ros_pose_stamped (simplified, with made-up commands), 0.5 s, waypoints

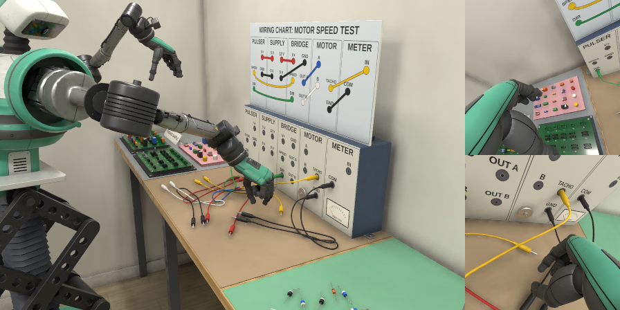R 442 -505 50, 8 7 -99, 52 -85 -2, 8, tips 15 31 124, 15 63 125, 6 44 74, -10 40 66, -21 40 60. L 488 -39 353, 0 0 -100, -100 0 0, 96, tips 15 12 123, 21 -106 124, 4 -106 125, -13 -107 122, -28 -104 102. Base. Camera -320 -1164 510, 67 67 -31, 70 -71 -1
right_pose: {position: {x: 0.4422, y: -0.5053, z: 0.0503}, orientation: {x: -0.961, y: -0.272, z: -0.050, w: 0.023}}
right_gripper: {position: 0.0076}
right_thumb: {thumb_x: 0.0151, thumb_y: 0.0308, thumb_z: 0.1243}
right_index: {index_x: 0.0155, index_y: 0.0632, index_z: 0.1252}
right_middle: {middle_x: 0.0064, middle_y: 0.0437, middle_z: 0.0740}
right_ring: {ring_x: -0.0101, ring_y: 0.0404, ring_z: 0.0663}
right_little: {little_x: -0.0211, little_y: 0.0395, little_z: 0.0595}
left_pose: {position: {x: 0.4885, y: -0.0390, z: 0.3532}, orientation: {x: 0.707, y: -0.707, z: 0.002, w: 0.001}}
left_gripper: {position: 0.0960}
left_thumb: {thumb_x: 0.0151, thumb_y: 0.0120, thumb_z: 0.1231}
left_index: {index_x: 0.0211, index_y: -0.1057, index_z: 0.1242}
left_middle: {middle_x: 0.0040, middle_y: -0.1062, middle_z: 0.1253}
left_ring: {ring_x: -0.0125, ring_y: -0.1069, ring_z: 0.1216}
left_little: {little_x: -0.0281, little_y: -0.1044, little_z: 0.1022}
base: {forward: 0.0000, left: 0.0000, turn_left: 0.000}

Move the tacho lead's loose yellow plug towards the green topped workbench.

right_pose: {position: {x: 0.4699, y: -0.5480, z: 0.0430}, orientation: {x: -0.955, y: -0.291, z: -0.050, w: 0.015}}
right_gripper: {position: 0.0080}
right_thumb: {thumb_x: 0.0151, thumb_y: 0.0304, thumb_z: 0.1242}
right_index: {index_x: 0.0153, index_y: 0.0633, index_z: 0.1251}
right_middle: {middle_x: 0.0063, middle_y: 0.0433, middle_z: 0.0738}
right_ring: {ring_x: -0.0102, ring_y: 0.0406, ring_z: 0.0656}
right_little: {little_x: -0.0208, little_y: 0.0395, little_z: 0.0597}
left_pose: {position: {x: 0.4888, y: -0.0392, z: 0.3531}, orientation: {x: 0.707, y: -0.707, z: 0.002, w: 0.000}}
